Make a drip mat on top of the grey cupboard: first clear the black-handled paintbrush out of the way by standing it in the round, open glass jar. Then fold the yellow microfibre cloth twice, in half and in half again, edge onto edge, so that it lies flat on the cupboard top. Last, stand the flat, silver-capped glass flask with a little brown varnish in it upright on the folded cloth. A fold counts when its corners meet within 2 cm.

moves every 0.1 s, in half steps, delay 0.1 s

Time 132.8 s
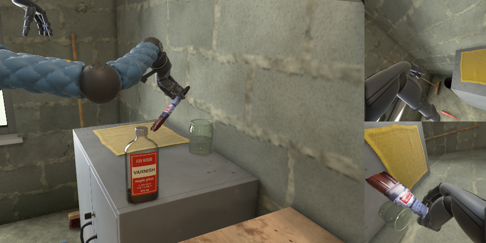C518 R498563523572568512464522590025t517524623i525567624m506565625r486561621e453537425 L361513556500600500470500404096t517513622i529394623m506393625r482393621e278489537

R515454516511514470500
R516458514511514470500
R514460514510512467500
R512466513510512467500
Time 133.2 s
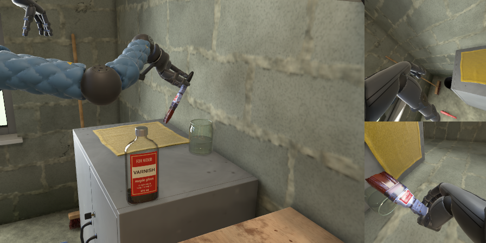C518 R503552527587548509478521595025t517524623i525567624m506565625r486561621e453539427 L361513556500600500470500404096t517513622i529394623m506393625r482393621e278489537

R513472511512514468500t502531489r500495498
R514476509512514468500
R510482508510514467500
R508488503510514467500
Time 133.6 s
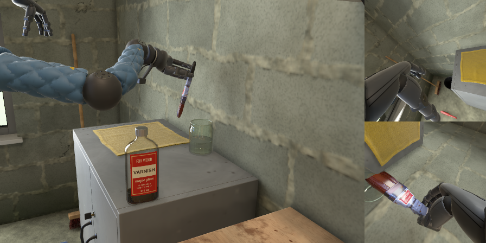C518 R507546530597526503493517598025t517524623i525566624m506565625r486561621e453543431 L361513556500600500470500404096t517513622i529394623m506393625r482393621e278489537

R506494500512512466500
R505502493512512468500
R503508486510512472500
R500510487506508479500
